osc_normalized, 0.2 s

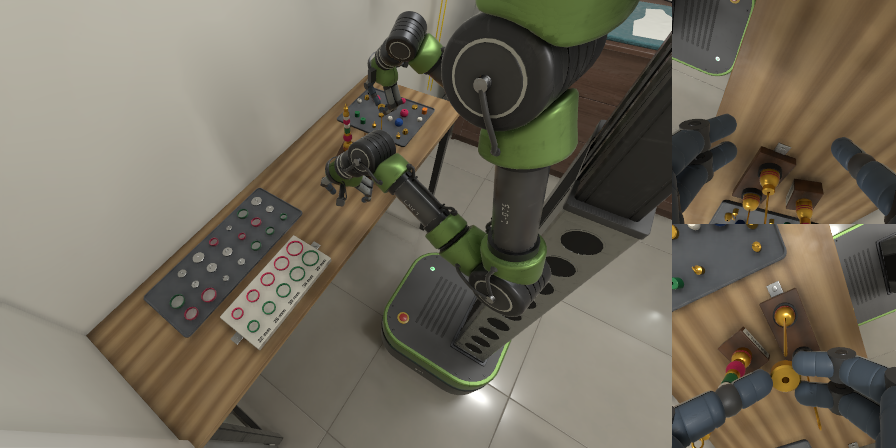R 428 -107 1021, 0 1 -100, -95 32 0, 13, tips 0 -16 129, 12 14 131, -12 14 130. L 376 144 936, 10 -25 -96, 93 37 0, 71, tips 0 45 145, 12 -43 146, -12 -43 147. Base. Camera 29 603 1629, 38 -42 -82, -82 -57 -8

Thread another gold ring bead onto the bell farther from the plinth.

[-0.008, -0.006, -0.069, 0.000, 0.000, 0.007, 0.85, 0.000, 0.000, 0.000, 0.000, 0.000, 0.000, 0.000, 0.000, 0.000, 0.000, 0.000, 0.000, 0.000, 0.000, 0.000, -0.14, 0.000, 0.000, 0.000, 0.000, 0.000, 0.000, 0.000, 0.000, 0.000, 0.000, 0.000, 0.000]
